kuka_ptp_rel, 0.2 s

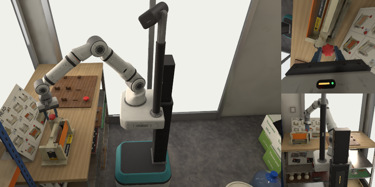R joints -27 31 91 0 59 -90, 571 259 165, -1 0 -100, 89 45 0, 42. Torso joints 556. Base. Camera 84 1231 1099, -4 -78 -62, -100 4 1

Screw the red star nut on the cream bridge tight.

PTP_REL {A1 -0.04, A2 -0.10, A3 0.19, A4 -0.04, A5 -0.23, A6 26.01}
GRIP(36.1)
